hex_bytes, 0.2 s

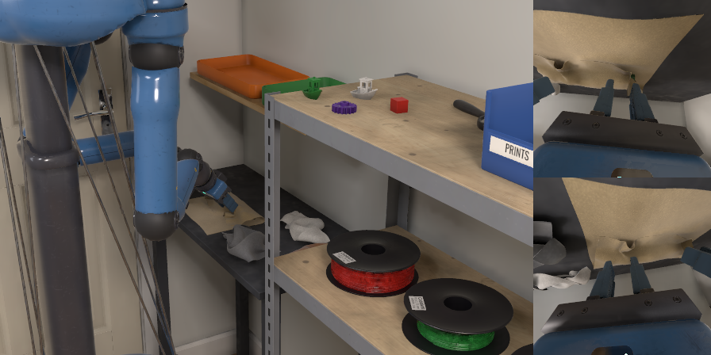R -110 842 1966, 43 74 52, -71 -9 70, 30. L -185 843 2090, 59 76 27, -37 -4 93, 30. Base. Camera 899, 0 36 93, 100 0 0

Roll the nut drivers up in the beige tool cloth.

7B680A7AF800800800AEC7B88057AD800800800AEC800800800
